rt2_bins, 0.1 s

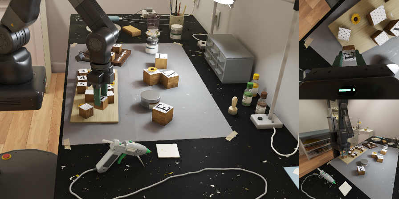R 402 -259 86, 0 0 -100, 51 86 0, 37. Base. Camera 371 -1443 764, 15 86 -49, 99 -15 5

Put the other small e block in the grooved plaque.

0 128 138 135 128 128 136 192 128 128 128
